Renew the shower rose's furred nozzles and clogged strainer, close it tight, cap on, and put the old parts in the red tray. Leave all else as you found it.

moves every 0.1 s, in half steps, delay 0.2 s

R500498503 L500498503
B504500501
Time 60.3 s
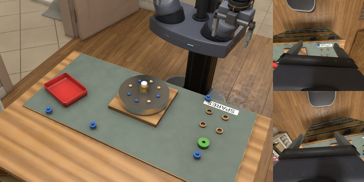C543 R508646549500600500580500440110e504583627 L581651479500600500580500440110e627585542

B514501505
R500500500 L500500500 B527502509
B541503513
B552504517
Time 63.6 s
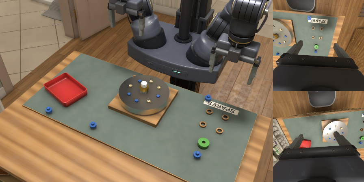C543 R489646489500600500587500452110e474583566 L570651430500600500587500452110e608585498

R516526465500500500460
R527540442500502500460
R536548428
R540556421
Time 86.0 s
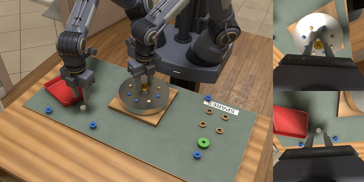C543 R448687443500600500588500452035e462609518 L504685455500600500597500523040e560588496

L501500501500624500500
L501498501500622500500
L503498503500620500500
L501498501500622500500
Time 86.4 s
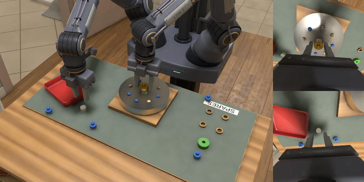C543 R448687443500600500588500452035e462609518 L504685455500600500585500447040e565589489

L501498501500624500500e511508477
L501498501500622500500
L501500501500622500500
L501500501499624501500
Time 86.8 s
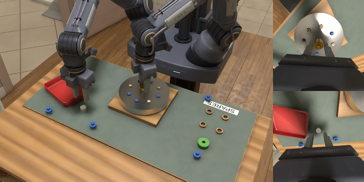C543 R448687443500600500588500452035e462609518 L504685455500600500513500401040e568590484

L501500501499622501500
L501498501500624500500
L500498503500622500500
L501500501500624500500
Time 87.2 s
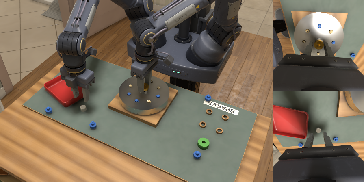C543 R448687443500600500588500452035e462609518 L504685454500600500423500436040e571593479

L501500501500624500500
L501498501500624500500
L501498501499624501500
L501498501499620501500
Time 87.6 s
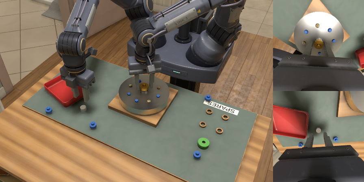C543 R448687443500600500588500452035e462609518 L504685454500600500402500521040e574596473

L503500503500616500460
L500500503500576500500
L500498503500534500500
L501498501
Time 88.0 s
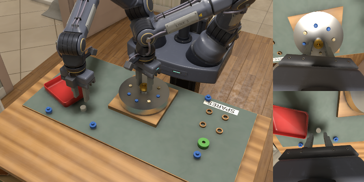C543 R448687443500600500588500452035e462609518 L504685455500600500436500577040e577599468

L501498501500502500500
hold
hold
hold
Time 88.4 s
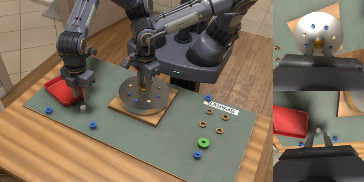C543 R448687443500600500588500452035e462609518 L505685454500600500438500578031e577599468

hold
L500500503501450501500
L500500503501400501500
L500500503500378500500
L500500503500378500500
L501500501500374500500
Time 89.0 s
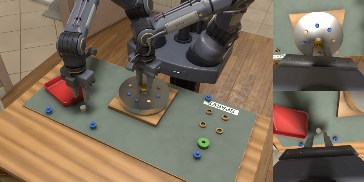C543 R448687443500600500588500452035e462609518 L504685455500600500406500533031e575597472

L501500501500376500500
L503500503500376500500
L503500503500376500500
L503500503500374500500
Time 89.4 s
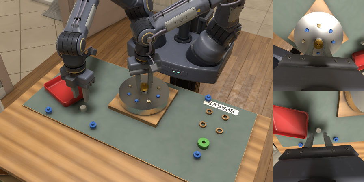C543 R448687443500600500588500452035e462609518 L504685454500600500410500457031e572594477

L504500501500378500500
L504500504500378500500
L504500504500376500500
L504500504500376500500
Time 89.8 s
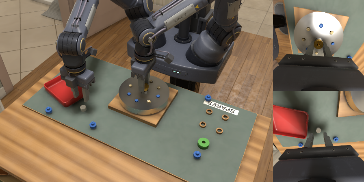C543 R448688443500600500588500452035e462609518 L504685454500600500490500401031e569591482

L504500504500374500500
L506500506501376499500e476492532
L506500506501378499500
L504500507501378499500
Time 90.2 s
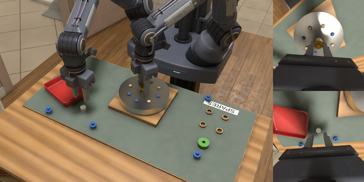C543 R448687443500600500588500452035e462609518 L504684454500600500564500423031e565589488

L504500507503376500500
L504500507501376501500
L503500509500376500500
L501500507501378501500
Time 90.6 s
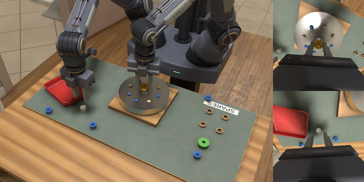C543 R448687443500600500588500452035e462609518 L504684454500600500600500502031e561588495

L501500507501376501500
L501500507501376501500
L500500506501376501500
L500500506501376501500
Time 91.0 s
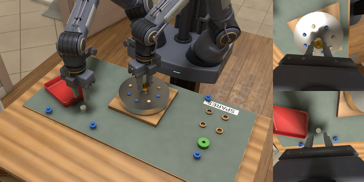C543 R448687443500600500588500452035e462609518 L505684454500600499562500579031e556588501

L500500506500378500500
L500500506500378500500
L500500503500382500500e453516541
L500500503500426500500
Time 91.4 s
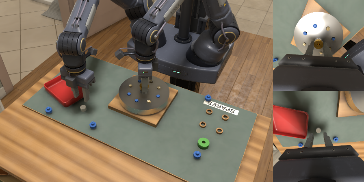C543 R448687443500600500588500452035e462609518 L505684454500600500477500597031e549590509

hold
hold
hold
L500500503500500500510
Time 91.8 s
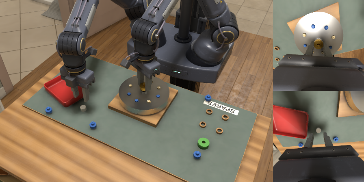C543 R448687443500600500588500452035e462609518 L505684454500600500437500578031e545591513

L500500503500500500509
hold
hold
L503498500500508500500
L503498500500550500500
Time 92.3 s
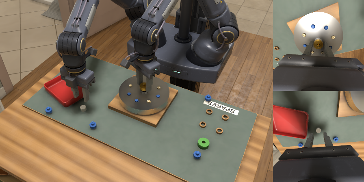C543 R448688443500600500588500452035e462609518 L504684455500600500437500578041e545591513

L501498501500596500500
L503498500500620500500
L503498500501622501500
L501498501501624501500
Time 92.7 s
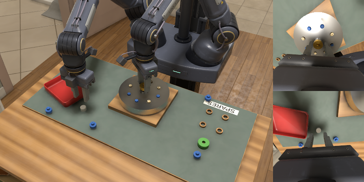C543 R448687443500600500588500452035e462609518 L504684455500600500478500597040e549589508

L501498501500622500500
L501498501500624500500
L501498501500624500500
L503498503500620500500
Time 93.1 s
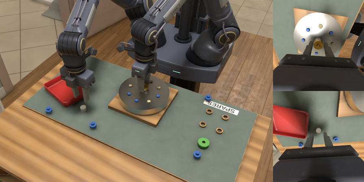C543 R448687443500600500588500452035e462609518 L504684454500600500571500570040e556588500

L503500503500620500500
L501500501500624500500
L501498501500624500500
L501498501500626500500
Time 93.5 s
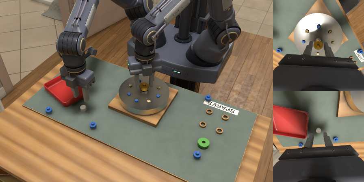C543 R448687443500600500588500452035e462609518 L504684455500600500600500501040e562588493

L501498501500626500500e516508476
L501500501500624500500
L500500503500624500500
L501498501500624500500
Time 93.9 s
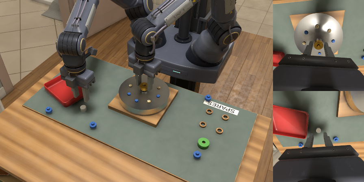C543 R448688443500600500588500452035e462609518 L504684454500600500563500422040e566589488

L501498501500626500500
L501498501500624500500
L501500501500624500500
L501500501500622500500
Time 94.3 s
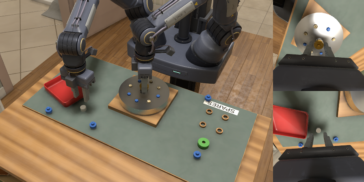C543 R448687443500600500588500452035e462609518 L504684455500600500468500405040e570591482

L501500501500624500500
L501498501500622500500
L501498501500622500500
L501498501500624500500
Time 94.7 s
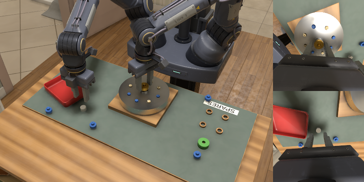C543 R448687443500600500588500452035e462609518 L504684454500600500411500455040e573594476

L501498501500624503500
L501500501500622503500
L503500503500614500460
L500500503499578499500
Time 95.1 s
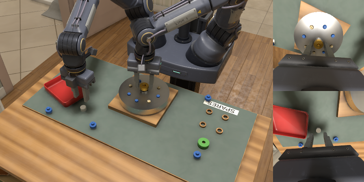C543 R448687443500600500588500452035e462609518 L504684454500600500409500541040e576597471

L500498503500534500500
L500498503500508500500
hold
hold
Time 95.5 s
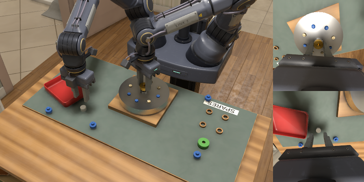C543 R448687443500600500588500452035e462609518 L505684454500600500437500578031e577599469

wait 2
L501496504501452501500
L501496504500402500500
L500494503500380500500
L500494503500374500500
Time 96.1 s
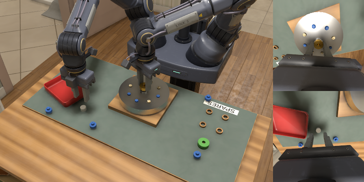C543 R448688443500600500588500452035e462609518 L504684454500600500416500554031e576597471

L500494503500376500500
L503494503500378500500
L503494503500380500500e483484528
L503494503500378500500
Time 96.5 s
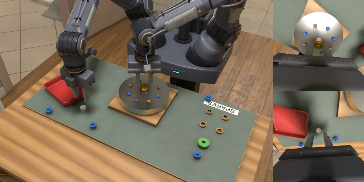C543 R448687443500600500588500452035e462609518 L504684454500600500402500478031e573594476

L503494503500378500500
L503494503500378500500
L503494503500378500500
L504494504500376500500
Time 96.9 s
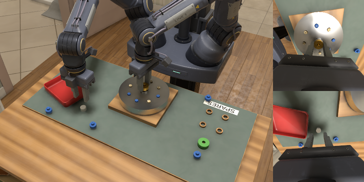C543 R448688443500600500588500452035e462609518 L504684454500600500454500411031e570591482

L504494504500378500500
L504494504500378500500
L504494504500380500500
L504494504500380500500
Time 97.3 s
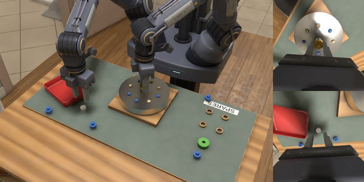C543 R448688443500600500588500452035e462609518 L504684454500600500541500409031e566589487

L503494506500378500500
L501494504500378500500
L501494504501378501500
L501494504501380501500e471498534
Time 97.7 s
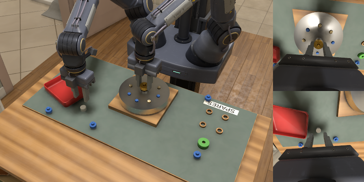C543 R448687443500600500588500452035e462609518 L504684454500600500596500473031e562588493

L501494504500380500500
L501494504500378500500
L501494504500376500500
L501494504500378500500
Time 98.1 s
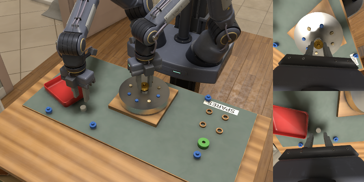C543 R448687443500600500588500452035e462609518 L505684454500600500582500557031e557588500

L500494503500380500500
L500494503500378500500
L500494503500376500500
L500494503500380500500
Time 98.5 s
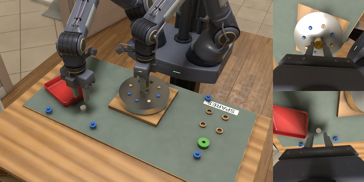C543 R448687443500600500588500452035e462609518 L505684454500600500496500600031e550589507

L500494503500384500500e445524549
L501496501500392500500e418546570
L501494501500424500500e425548560
L501498501500464500500
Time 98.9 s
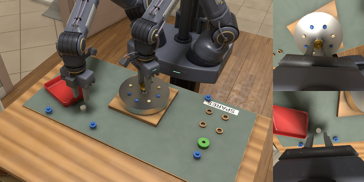C543 R448687443500600500588500452035e462609518 L505684455500600500430500572031e539594518

L503498500500492500500
hold
L501500501
hold
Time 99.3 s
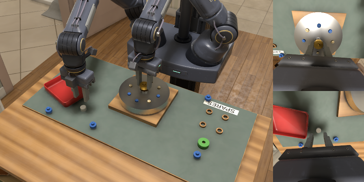C543 R448688443500600500588500452035e462609518 L504683455500600500415500552031e534598522

L501492501
L501472501e501500507
L506454497e501500510
L513454490e496504507
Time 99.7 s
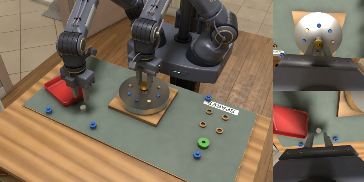C543 R448688443500600500588500452035e462609518 L504681455500600500415500552031e535597523

L518466485500506500500e494504500
L517482483500524500500e501498490
L517494483500546500500
L523500480500572500500
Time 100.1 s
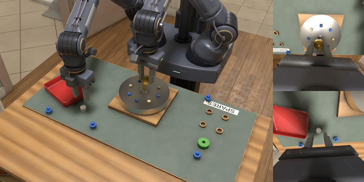C543 R448687443500600500588500452035e462609518 L507674452500600500419500558031e535597523

R508498503500500500509 L528504475500592500500
R525492506500496500500 L536510468500606500500
R545486509500492500500 L540514461499610501500
R568480515500488500500e514478514 L543514458499610501500
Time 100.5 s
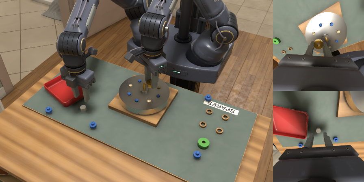C543 R449687443500600500588500453035e462608518 L512676446501600500468500595031e542593515

R582478520500484500500 L543514458500608500500
R592474522500482500500 L543516458500610500500
R595474522500482500500 L543516458500610500500
R597474522500482500500 L544516459500610500500e539502445
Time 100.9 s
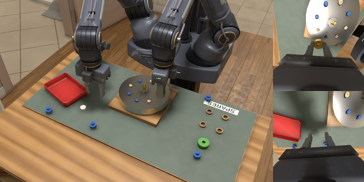C543 R465683447500600500593500462044e467602522 L521679437500600500545500589031e552589502

R597474522500482500500 L543516458500612500500e536504448
R597474522500482500500 L541518459500612500500
R596476520500482500500 L540518461500610500500
R588480520501480499500 L534520466500606500500
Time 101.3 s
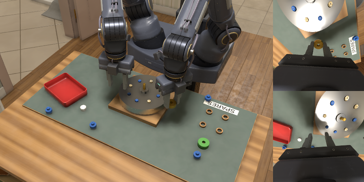C543 R488677451500600499597500477044e473597525 L531684427500600500598500519031e560590491

R578486519501482499500 L527518473499598501500
R559498515500488500500 L519518482499578501500
R537506509 L516518487500552500500
R517504506 L517532486500526500500
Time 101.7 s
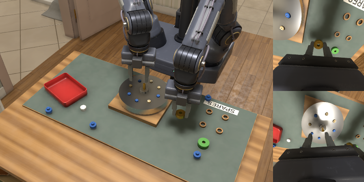C543 R503675454500600500599500487044e479595526 L536688421499600500591500458031e567591483

L517544483500508500500
L511550492
L504544499
L500532503
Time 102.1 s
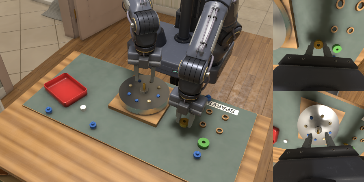C543 R504676454500600500599500487044e480595526 L538696418500600501587501451031e567595477

L500520503
hold
hold
L500498503
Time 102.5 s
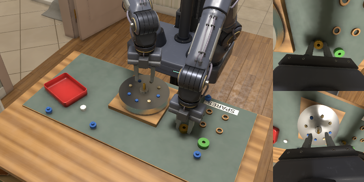C543 R504676454500600500599500487044e480595526 L538701418500600500587500451031e565596476

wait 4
R500518503 L501498501500500500513
R500536503
R500546503
R500546503
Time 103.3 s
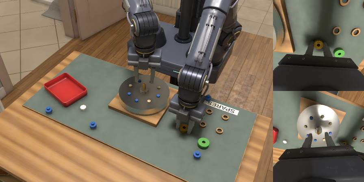C543 R504680454500600500599500487044e480595524 L539701418500600500587500451035e565596476

R500538503
R500530503500500500460
R501514501500498500460
R500504503500496500460 L500496503
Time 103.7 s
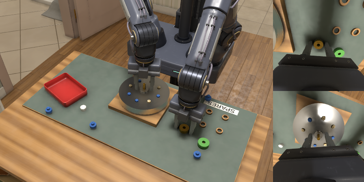C543 R504688454500600500599500487044e479597522 L539701418500600500587501451044e565596476

R500498503499496499500 L500478503
R500498503499498499467 L500460500
L503448492
L506452477500500500491
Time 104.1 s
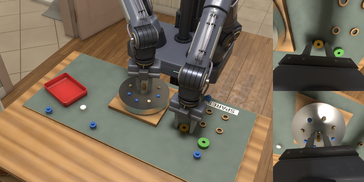C543 R504689455500600500599500489029e479598522 L539697418500600500587501451044e567595477

R501498501500500500500 L513464448500502500500
L520480421500504500500
L525492405
L525498408499502499500
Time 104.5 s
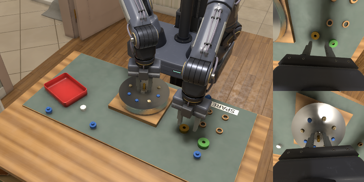C543 R504689455500600500599500489029e479598521 L542689405500600501587501450040e568597473

L519500428499502499500
L513500451
L506498475
hold
